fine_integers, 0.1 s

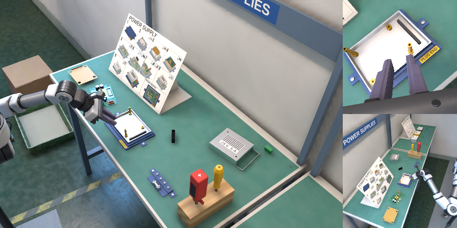R 658 101 91, 62 -25 -74, -38 -92 0, 20. Base. Camera 374 -879 1094, 35 62 -70, 87 -49 0
65773,10058,9113,27555,-5511,10618,2008,0,0,0

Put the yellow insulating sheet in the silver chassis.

64793,15010,10133,27786,-4893,10576,2008,1,2,0
